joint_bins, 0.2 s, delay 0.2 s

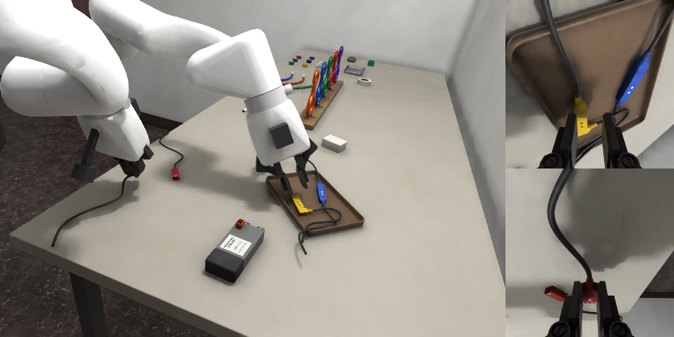R joints 4 36 39 114 -46 19 -159, 494 97 58, 23 32 -92, -81 58 0, 13. L joints 175 -80 -116 53 -67 47 126, 795 13 55, 37 -31 -88, 91 -5 40, 23. Camera 527 -534 417, 27 82 -50, 96 -26 10

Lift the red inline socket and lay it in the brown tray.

125 128 130 125 131 131 126 0 96 144 135 176 134 130 142 76
